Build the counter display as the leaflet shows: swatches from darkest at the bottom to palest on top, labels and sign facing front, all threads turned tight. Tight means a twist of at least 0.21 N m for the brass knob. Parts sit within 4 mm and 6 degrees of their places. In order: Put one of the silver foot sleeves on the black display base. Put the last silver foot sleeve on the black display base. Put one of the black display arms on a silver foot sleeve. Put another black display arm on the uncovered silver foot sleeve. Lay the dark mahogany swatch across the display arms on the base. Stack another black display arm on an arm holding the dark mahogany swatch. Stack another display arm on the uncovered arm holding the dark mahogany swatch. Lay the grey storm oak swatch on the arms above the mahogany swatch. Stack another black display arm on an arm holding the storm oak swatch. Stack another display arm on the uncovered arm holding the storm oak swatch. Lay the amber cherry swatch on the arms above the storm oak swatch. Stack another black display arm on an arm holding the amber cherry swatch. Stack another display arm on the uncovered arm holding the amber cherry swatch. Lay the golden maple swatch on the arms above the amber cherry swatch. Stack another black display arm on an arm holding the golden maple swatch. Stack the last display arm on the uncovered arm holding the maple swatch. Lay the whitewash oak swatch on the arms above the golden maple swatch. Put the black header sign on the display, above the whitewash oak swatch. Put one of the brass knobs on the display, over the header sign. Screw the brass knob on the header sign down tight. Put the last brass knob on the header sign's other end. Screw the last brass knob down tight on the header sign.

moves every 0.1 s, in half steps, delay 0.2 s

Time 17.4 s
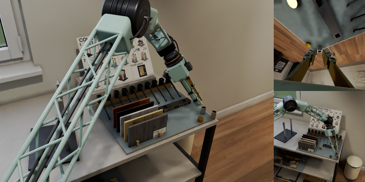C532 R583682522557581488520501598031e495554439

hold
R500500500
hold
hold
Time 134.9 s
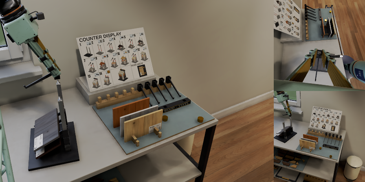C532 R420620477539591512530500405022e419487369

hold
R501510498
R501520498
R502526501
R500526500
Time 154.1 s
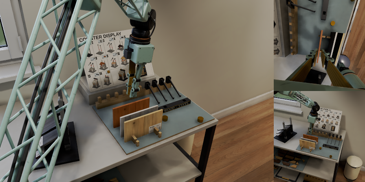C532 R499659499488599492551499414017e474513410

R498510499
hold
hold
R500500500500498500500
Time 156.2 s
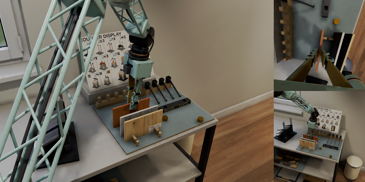C532 R498675499489599494551501414013e476519416

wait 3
R500478500
R500456500
R500432500
R497422500
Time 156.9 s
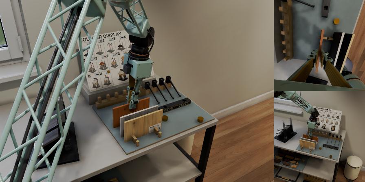C532 R498674499489599494551501414008e476518415

R489410494494506501500
R481406488489514504500
R474416485482522506500
R472426483477526510500
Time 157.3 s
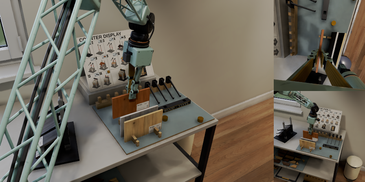C532 R497658498489599494550500413008e473512409

R471440482474530510500
R470446479474530510500
R466454479476532512500
R465456480476532512500
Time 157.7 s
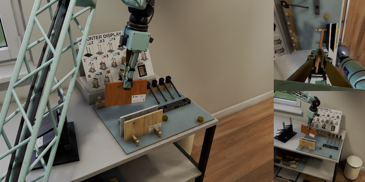C532 R492642495483597483533490406008e472511407

R468460480476530512500
R466462479474530510500
R466466479474532510500
R466466479476532512500
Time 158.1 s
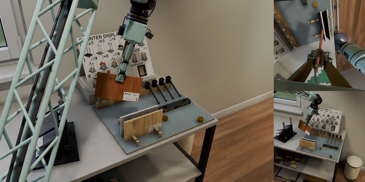C532 R485633491472592474513477404008e473512409

R466466479475532513500
R466468479475532513500
R466470479476530512500
R464470477476530512500
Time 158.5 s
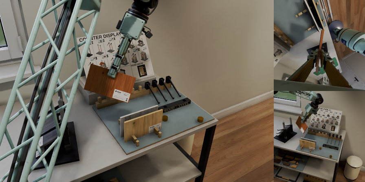C532 R478625486459585467494461408008e474513410

R462472478476530512500
R462472478474532510500
R462474478474532510500
R462472478476532512500
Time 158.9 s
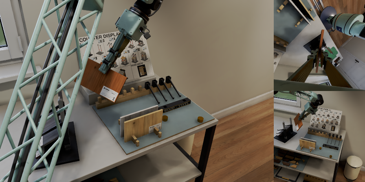C532 R470619482446576464478446419008e476513409

R460474476476532512500
R457476477476530512500
R453480476477530510500
R451482475477530510500
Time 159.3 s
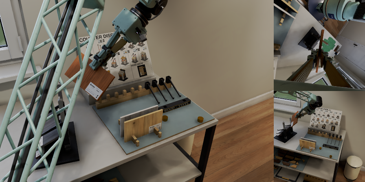C532 R462614477433566466465432436008e477511405

R450484473477532510500
R447488474475532509500
R443494473474530510500
R435502472477530510500
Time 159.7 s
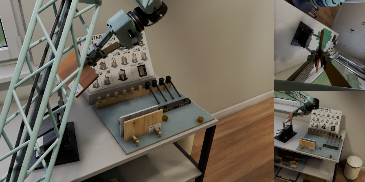C532 R451610472422557472458421456008e476506400

R428518472480528510500
R422530470482524506500
R418550472488514503500
R418564472
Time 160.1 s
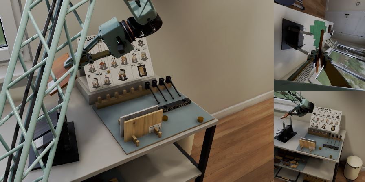C532 R438610467414547482457412479008e474502394

R430582476
R446594481
R470608489
R492612497
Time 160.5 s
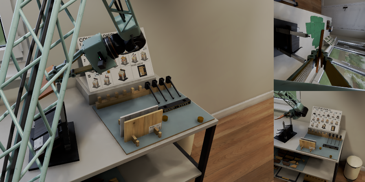C532 R422623461412545485457411486008e469502395

R504606501
R506594502
R507572501
R509552502
